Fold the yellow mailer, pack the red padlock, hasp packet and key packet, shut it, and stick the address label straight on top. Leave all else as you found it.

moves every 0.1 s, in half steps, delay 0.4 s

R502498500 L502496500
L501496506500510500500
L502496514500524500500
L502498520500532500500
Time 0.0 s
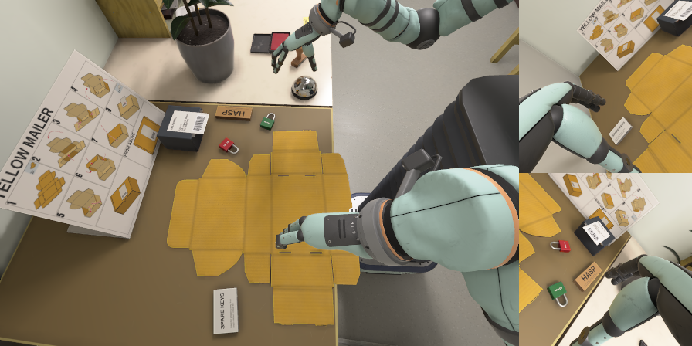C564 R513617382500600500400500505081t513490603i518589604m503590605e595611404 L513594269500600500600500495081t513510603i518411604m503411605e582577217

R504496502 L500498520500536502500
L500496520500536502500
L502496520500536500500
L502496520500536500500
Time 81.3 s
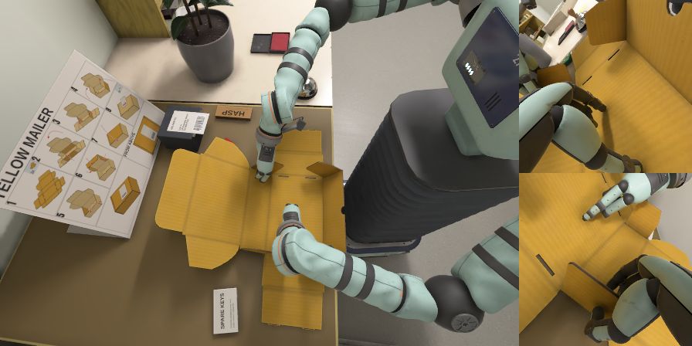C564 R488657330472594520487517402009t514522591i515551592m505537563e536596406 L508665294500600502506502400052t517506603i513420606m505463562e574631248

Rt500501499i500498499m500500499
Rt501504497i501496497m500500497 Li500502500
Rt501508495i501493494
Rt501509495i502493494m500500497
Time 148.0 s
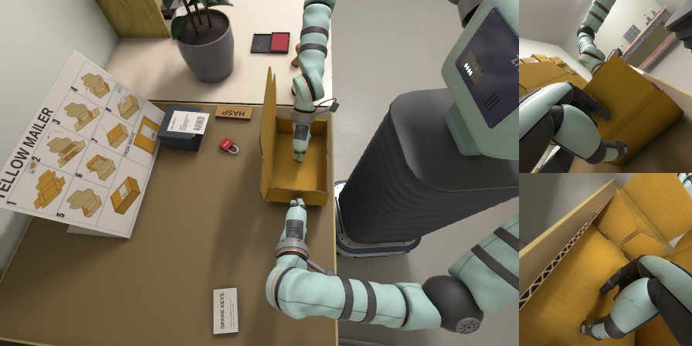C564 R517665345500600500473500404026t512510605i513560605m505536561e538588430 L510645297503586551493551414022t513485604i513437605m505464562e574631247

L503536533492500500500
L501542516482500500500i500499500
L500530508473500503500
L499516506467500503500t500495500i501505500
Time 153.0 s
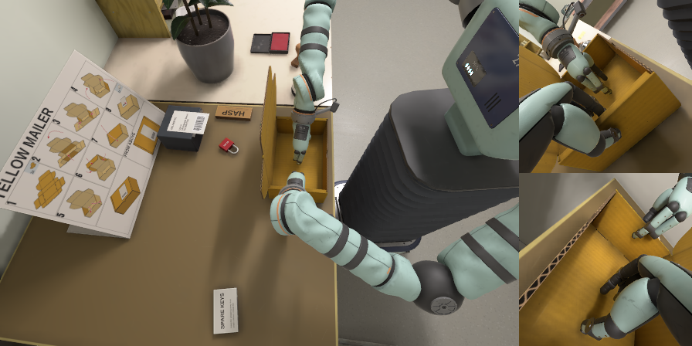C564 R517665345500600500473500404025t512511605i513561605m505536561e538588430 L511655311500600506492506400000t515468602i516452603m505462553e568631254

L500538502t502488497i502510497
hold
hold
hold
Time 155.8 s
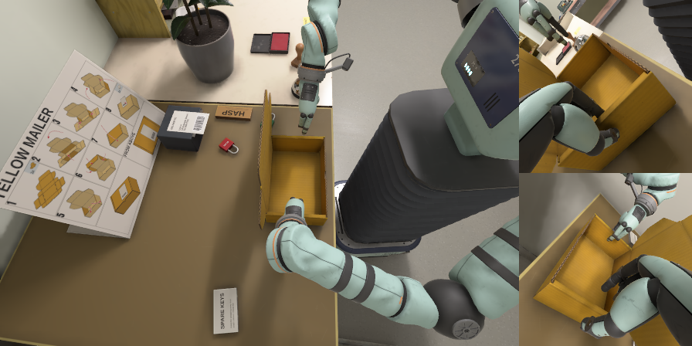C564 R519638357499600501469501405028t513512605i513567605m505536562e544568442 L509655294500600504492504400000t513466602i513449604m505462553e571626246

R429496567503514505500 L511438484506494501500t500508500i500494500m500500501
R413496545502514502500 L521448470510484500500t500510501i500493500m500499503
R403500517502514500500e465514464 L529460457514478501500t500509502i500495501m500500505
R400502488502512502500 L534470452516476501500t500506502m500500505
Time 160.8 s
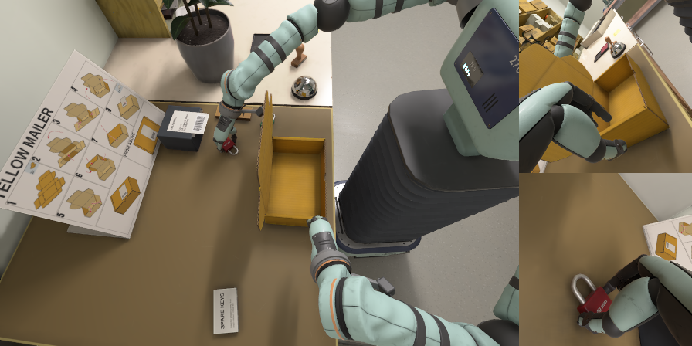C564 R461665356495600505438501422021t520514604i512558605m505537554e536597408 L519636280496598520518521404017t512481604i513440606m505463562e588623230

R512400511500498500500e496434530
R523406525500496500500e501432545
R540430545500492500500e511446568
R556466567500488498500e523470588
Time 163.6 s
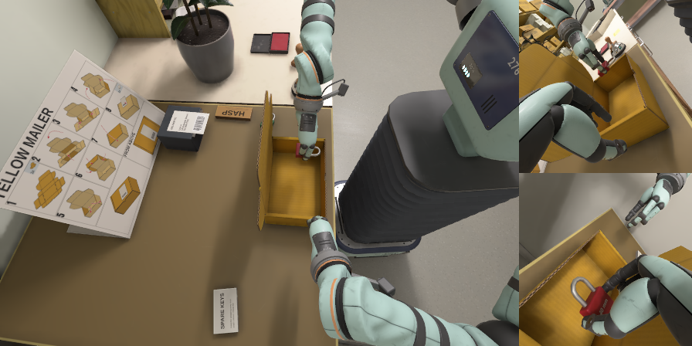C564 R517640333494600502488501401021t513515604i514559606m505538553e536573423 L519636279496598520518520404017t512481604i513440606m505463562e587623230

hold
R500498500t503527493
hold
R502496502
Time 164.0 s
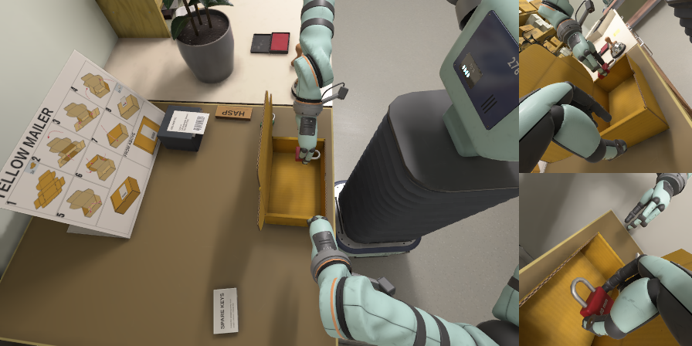C564 R517640332493600501488500401021t513515604i514559606m505538553e536573422 L519636280496598520518520404017t512481604i513440606m505463562e587623230

hold
hold
R493516503
R485540503e497528487
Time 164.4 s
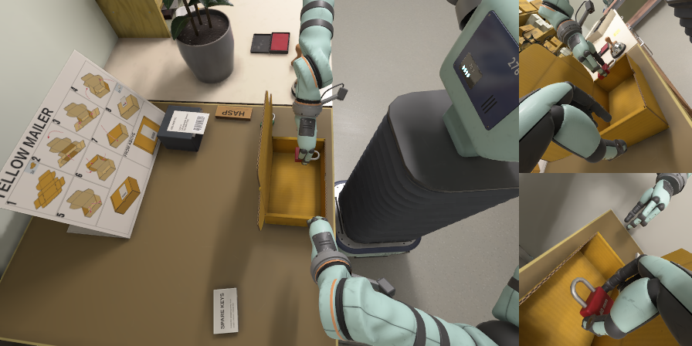C564 R516641331493600501488500401021t513514604i514559606m505538553e536574422 L519636279496598520518521404017t512481604i513440606m505463562e587623230

R487558503
R495568503
R500570502
R502562502
R504544503
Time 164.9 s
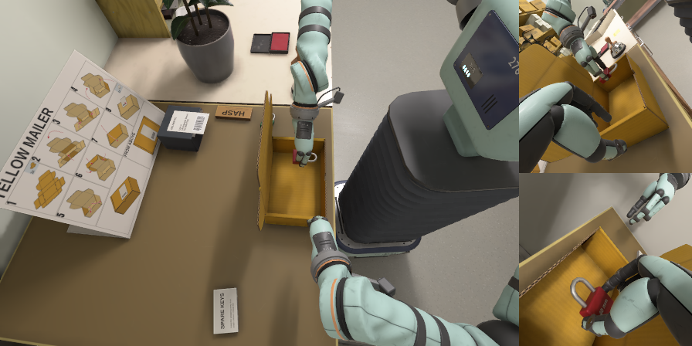C564 R514645332494600501488501401021t513514604i514559606m505538553e535576421 L519636279496598520518521404017t512481604i513440606m505463562e587623230

R504526503
R504512501
hold
hold
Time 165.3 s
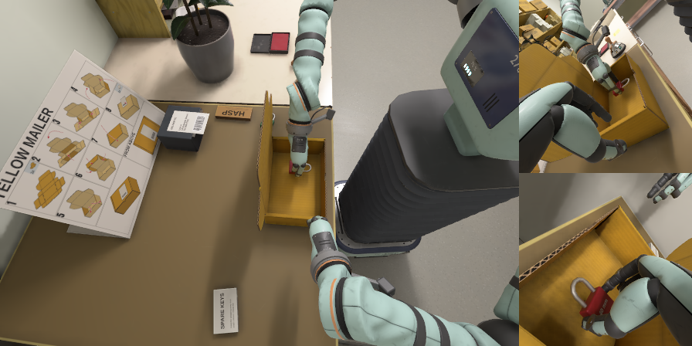C564 R513660332494600501488501401021t513514604i514559606m505538553e535587419 L519636280496598520518521404017t512481604i513440606m505463562e588623231

hold
hold
hold
R504494503
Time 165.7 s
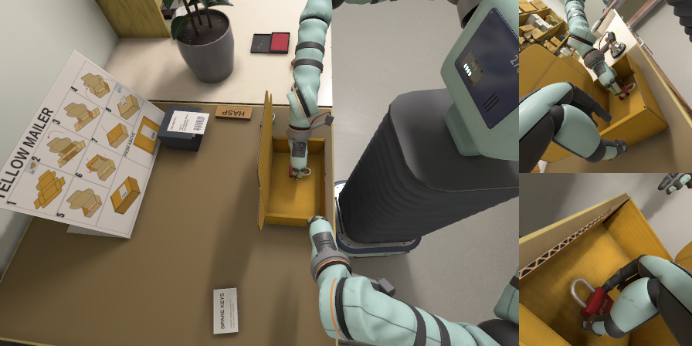C564 R513665331493600501488500401021t513514604i514559606m505538553e536590418 L519636280496598520518521404017t512481604i513440606m505463562e588623231

hold
hold
R502496502t504528492
hold
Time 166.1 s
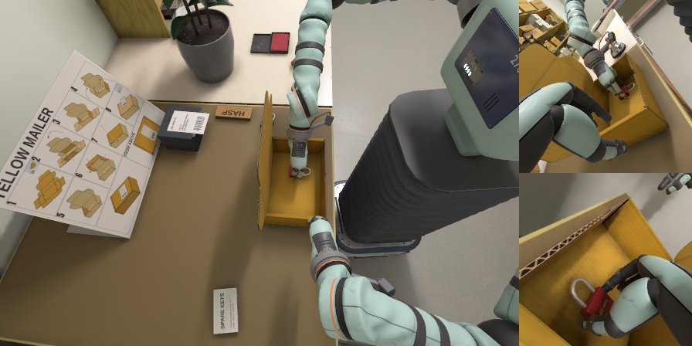C564 R513664332493600501488500401021t513514604i514559606m505538553e536590418 L519636280496598520518521404017t512481604i513440606m505463562e588623231

Rt503521495i502479493
Rt500507499i500493498
Rt499500500i500501500
Rt499499500
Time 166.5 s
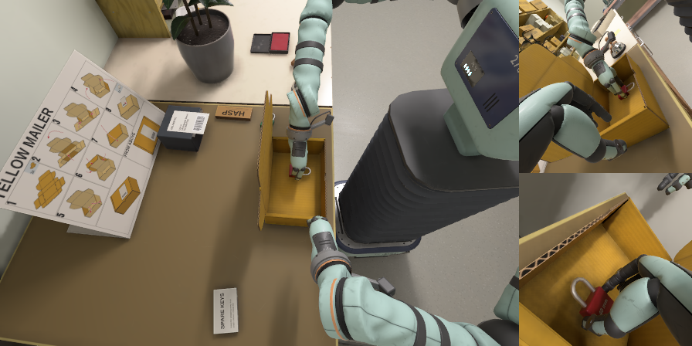C564 R513664332493600501488500401021t513514604i514559606m505538553e536590418 L519636280496598520518521404017t512481604i513440606m505463562e588623231

Rt499498500i501501500
Rt499498500i500502500
Rt499496500i500506500m500500501
Rt500492500i500511500m500499505
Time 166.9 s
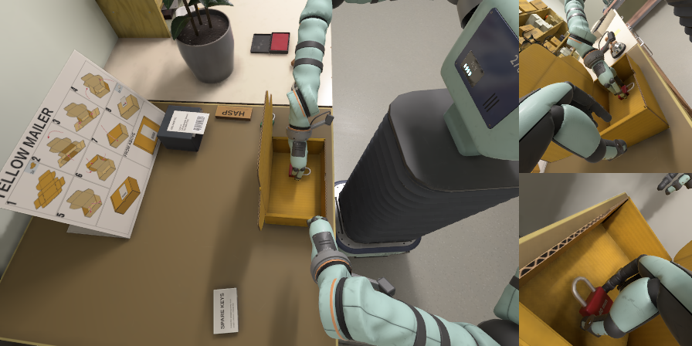C564 R513664332493600501488500401024t514513605i513561606m505538553e536590418 L519636280496598520518521404017t512481604i513440606m505463562e588623231

Rt500489500i500515500m500500505
Rt500486500i499516500m500500505
Rt500491500m500500505
hold
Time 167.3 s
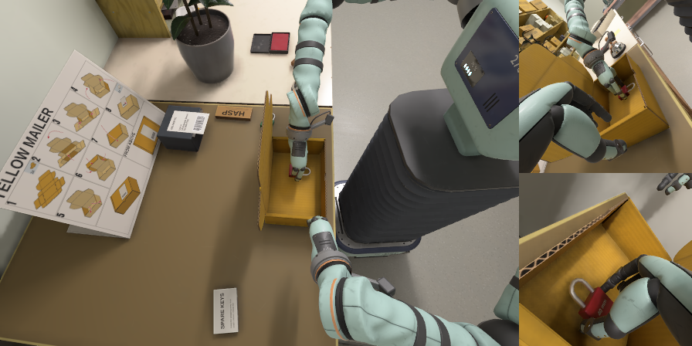C564 R513664332493600501488500401029t513509605i514565606m505537554e536590418 L519636280496598520518521404017t512481604i513440606m505463562e588623231

hold
Rm500500501
R504490503
R504454503
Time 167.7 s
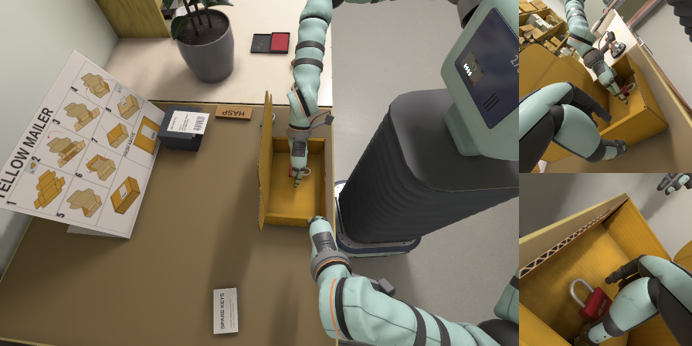C564 R513664332493600501488500401052t513496605i513582606m505537560e536590418 L519636280496598520518521404017t512481604i513440606m505463562e588623231

R504414503
R510398502
R520402504e503432513
R530424523e509442526
R533450548e516462550
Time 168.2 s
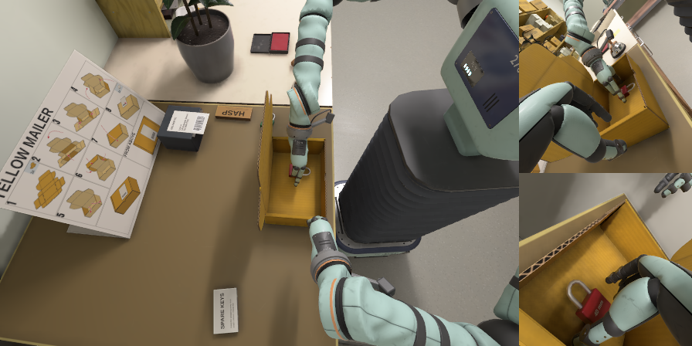C564 R513660332493600501488500401052t513495605i513583606m505537562e535587419 L519636280496598520518521404017t512481604i513440606m505463562e588623231

R515474575e523482568
R494492597e529498577
R484500605
R482500605502502498500
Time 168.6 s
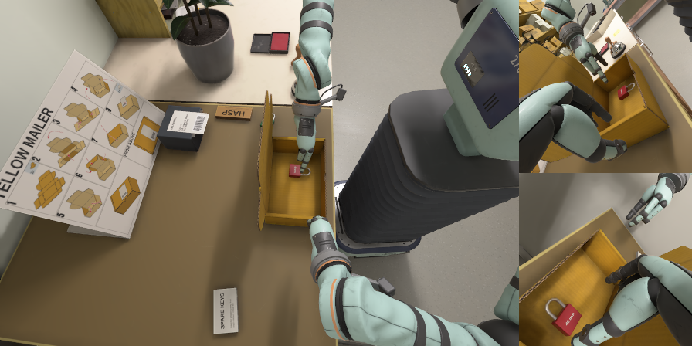C564 R517641334493600501488500401052t513495605i513583606m505537562e536573424 L519636279496598520518521404017t512481604i513440606m505463562e588623231

R482500605
R481498602500502500500
R471498598
R461498592
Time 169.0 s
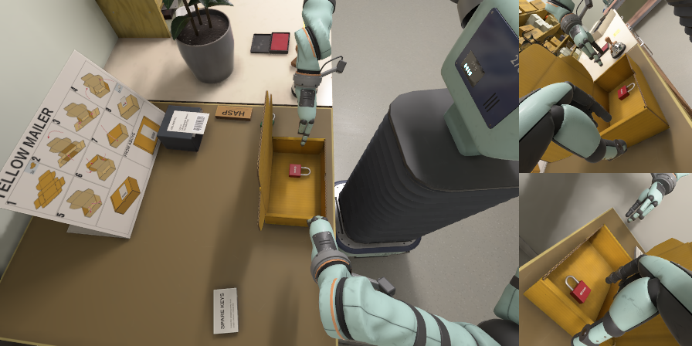C564 R517638352493600501488500401052t513495605i513583606m505537562e543570441 L519636280496598520518521404017t512481604i513440606m505463562e587623231

R439498575
R419500555502502500500
R407502534503502505500e473518472
R402504520502502511500e467520463
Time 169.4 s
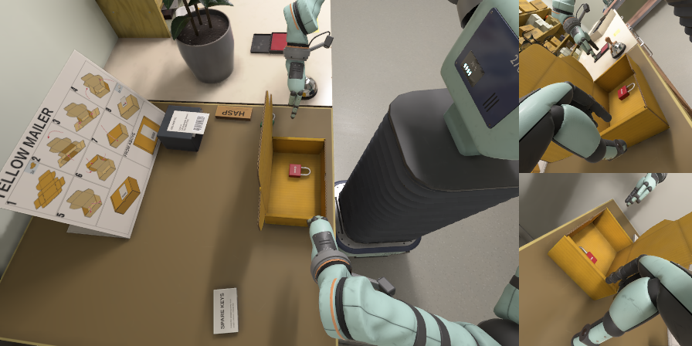C564 R513638372493600501487500401052t513495605i513583606m505537562e553573456 L519636280496598520518521404017t512481604i513440606m505463562e588623231

R402506510504502519500e468524459
R405512505505502527500e472528459
R412518502505502534500e472532459
R419530497507502536500e476538460
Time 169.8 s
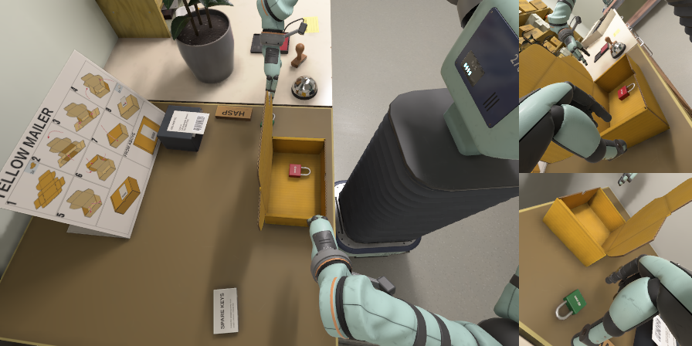C564 R495638387492600501486500401052t513495605i513583606m505537562e553577456 L519636280496598520518520404017t512481604i513440606m505463562e587623231

R444556496505502527500e483548466
R472576498503502515500
R490552498
R498516498501500504500
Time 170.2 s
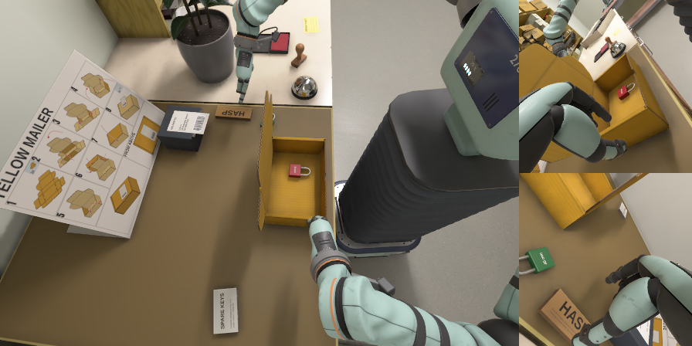C564 R473641389476597504485500401052t513495605i513583606m505537562e546583448 L519636280496598520518520404017t512481604i513440606m505463562e588623231

hold
hold
hold
hold
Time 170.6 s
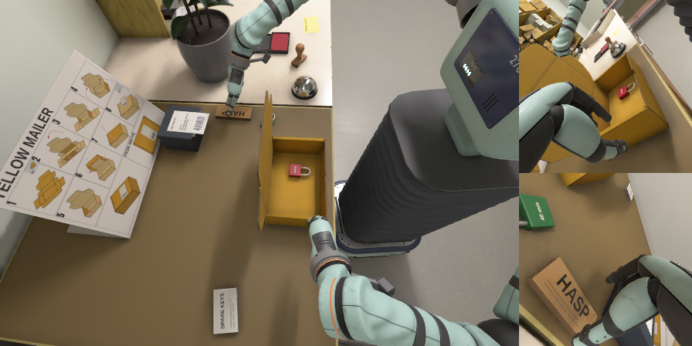C564 R464654389464593506484501401052t513495605i513583606m505537562e544592442 L519636280496598520518520404017t512481604i513440606m505463562e588623231

hold
R502498498
hold
hold
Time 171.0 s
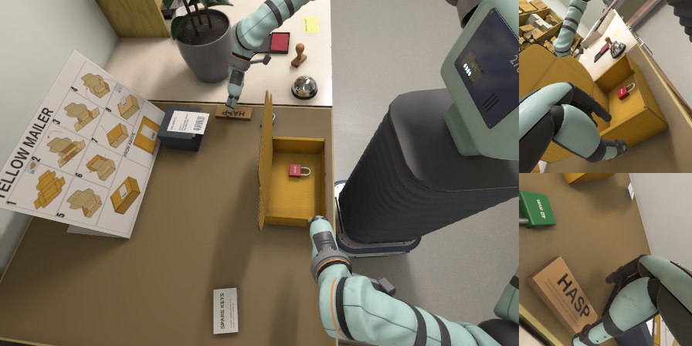C564 R464654389463593507484501401052t513495605i513583606m505537562e544593442 L519636280496598520518520404017t512481604i513440606m505463562e588623230

hold
R502516500t500504500i500498500
R502536500500498500500
R502536500i500498499
R504528503t500503499i500498499
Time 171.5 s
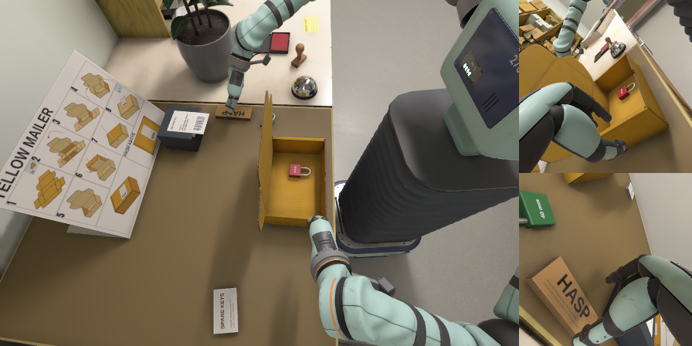C564 R464654388463593507484501401052t513495605i513583606m505537562e544593442 L519636280496598520518521404017t512481604i513440606m505463562e588623231

R504524501t500503500i500497500
R504520501t500504500i500495500
R502512500t500505500i500495500
Ri500496500
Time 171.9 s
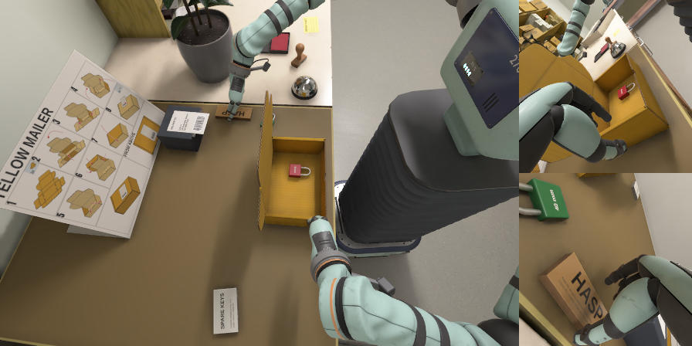C564 R464661388463593506485501401047t513499605i513580606m505537562e544597440 L519636280496598520518520404017t512481604i513440606m505463562e588623231

Rt500503500i500495500
R504496501t500503500i500495500
Rt500503500i500495500
Rt500503500i500495500
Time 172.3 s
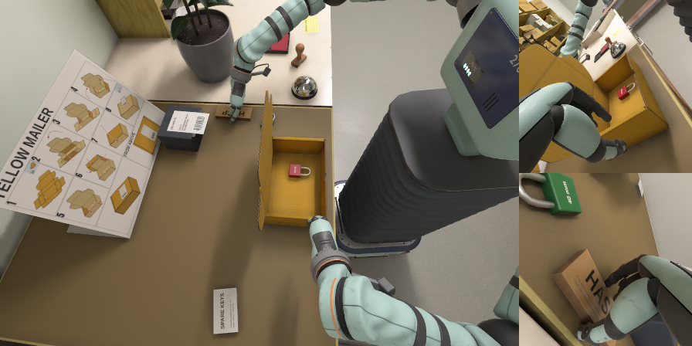C564 R464665388463593506485501401039t513504605i513574605m505537562e544600439 L519636280496598520518520404017t512481604i513440606m505463562e588623230

Rt500503500i500495500
Rt500504500i500495500
Rt500504500i500495500
Rt500501500i500498500
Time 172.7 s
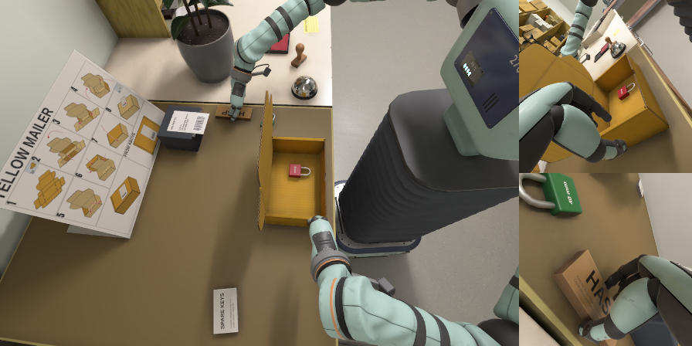C564 R464665388463593506485501401033t513508605i513569605m505537562e544600439 L519636280496598520518520404017t512481604i513440606m505463562e588623231

Rt500506499i500494499m500500499
Rt500511499i501490498m500500497
Rt500512499i501489498
Rt500513499i501488498m500500497
R502492500i501488498m500500497
R502468500
R502440500m500500497e498462512
R504414501e497446516
